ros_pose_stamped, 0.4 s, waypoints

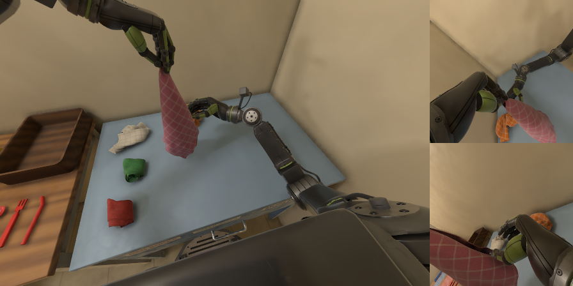R 535 -50 1008, -4 99 -13, 100 3 -1, 35, tips 14 22 124, 21 72 126, 4 72 125, -12 73 122, -28 75 109. L 477 3 1203, 3 -21 -98, -18 96 -21, 0, tips 10 -46 123, 21 -47 125, 4 -53 127, -12 -47 122, -28 -48 109. Base. Head -15 52. Camera 96 -20 1373, 59 -16 -79, -26 -97 0
right_pose: {position: {x: 0.5348, y: -0.0496, z: 1.0078}, orientation: {x: -0.523, y: -0.539, z: -0.457, w: 0.477}}
right_gripper: {position: 0.0346}
right_thumb: {thumb_x: 0.0145, thumb_y: 0.0223, thumb_z: 0.1242}
right_index: {index_x: 0.0210, index_y: 0.0718, index_z: 0.1257}
right_middle: {middle_x: 0.0038, middle_y: 0.0719, middle_z: 0.1253}
right_ring: {ring_x: -0.0124, ring_y: 0.0726, ring_z: 0.1217}
right_little: {little_x: -0.0277, little_y: 0.0747, little_z: 0.1091}
left_pose: {position: {x: 0.4772, y: 0.0026, z: 1.2032}, orientation: {x: -0.089, y: 0.991, z: -0.104, w: 0.007}}
left_gripper: {position: 0.0000}
left_thumb: {thumb_x: 0.0098, thumb_y: -0.0459, thumb_z: 0.1226}
left_index: {index_x: 0.0214, index_y: -0.0475, index_z: 0.1247}
left_middle: {middle_x: 0.0042, middle_y: -0.0531, middle_z: 0.1273}
left_ring: {ring_x: -0.0123, ring_y: -0.0468, ring_z: 0.1217}
left_little: {little_x: -0.0279, little_y: -0.0484, little_z: 0.1092}
base: {forward: 0.0000, left: 0.0000, turn_left: 0.000}
head: {pan: -0.263, tilt: 0.909}

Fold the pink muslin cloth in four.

right_pose: {position: {x: 0.5339, y: -0.0339, z: 1.0078}, orientation: {x: -0.521, y: -0.538, z: -0.461, w: 0.476}}
right_gripper: {position: 0.0352}
right_thumb: {thumb_x: 0.0146, thumb_y: 0.0220, thumb_z: 0.1242}
right_index: {index_x: 0.0210, index_y: 0.0724, index_z: 0.1252}
right_middle: {middle_x: 0.0038, middle_y: 0.0717, middle_z: 0.1252}
right_ring: {ring_x: -0.0124, ring_y: 0.0725, ring_z: 0.1217}
right_little: {little_x: -0.0276, little_y: 0.0749, little_z: 0.1091}
left_pose: {position: {x: 0.4770, y: 0.0034, z: 1.2038}, orientation: {x: -0.090, y: 0.990, z: -0.104, w: 0.008}}
left_gripper: {position: 0.0004}
left_thumb: {thumb_x: 0.0210, thumb_y: -0.0838, thumb_z: 0.0982}
left_index: {index_x: 0.0173, index_y: -0.0229, index_z: 0.1104}
left_middle: {middle_x: 0.0049, middle_y: -0.0352, middle_z: 0.1174}
left_ring: {ring_x: -0.0129, ring_y: -0.0472, ring_z: 0.1220}
left_little: {little_x: -0.0278, little_y: -0.0484, little_z: 0.1092}
base: {forward: -0.0002, left: 0.0005, turn_left: 0.001}
head: {pan: -0.265, tilt: 0.909}
